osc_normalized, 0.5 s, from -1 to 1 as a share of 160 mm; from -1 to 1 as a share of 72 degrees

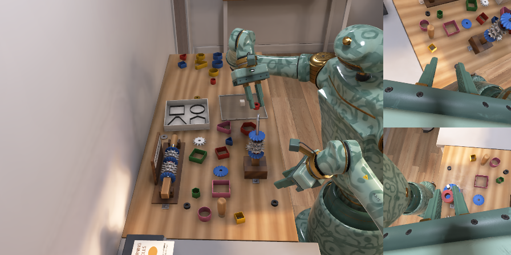R 445 -79 284, -5 62 -79, 100 9 1, 22. L 463 188 208, 39 -52 -76, -79 -62 2, 38. Base. Camera 818 816 937, -13 -78 -61, -97 22 -6

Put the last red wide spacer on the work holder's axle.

[0.009, 0.085, 0.005, 0.000, 0.000, 0.000, 1.00, 0.000, 0.000, 0.000, 0.000, 0.000, 0.000, 0.32, 0.000, 0.000, 0.000]
